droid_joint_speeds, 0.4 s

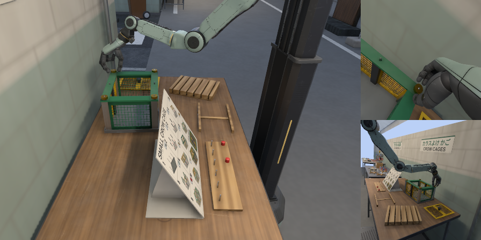R joints 29 35 68 19 -71 -32, 730 -273 196, 0 0 -100, 100 3 0, 37, tips 19 28 148, 31 84 150, 8 85 149, -13 49 80. Torso joints 744. Base. Camera 559 1072 737, -13 -83 -55, -99 13 3

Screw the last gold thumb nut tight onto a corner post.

[0.00, 0.00, 0.00, 0.00, 0.00, -0.01, 0.71, 0.000, 0.006, 0.000, -0.002, -0.011, 0.000, 0.000, -0.008, 0.002, 0.000, 0.000, 0.000, 0.000, 0.000, 0.000, 0.000]
